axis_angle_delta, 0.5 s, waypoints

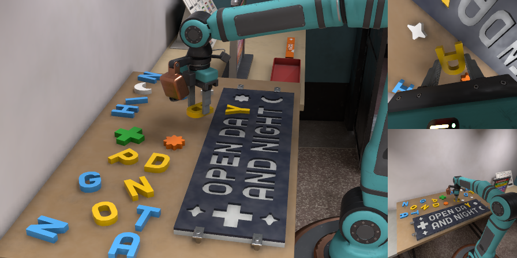R 547 -95 70, 0 0 -100, -73 68 0, 51. Base. Camera 419 1253 718, 9 -88 -47, -99 -10 0

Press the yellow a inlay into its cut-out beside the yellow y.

position: -8.6 -1.4 -0.3; rotation: 0.00 0.00 -1.00 41.8; gripper: 4.1
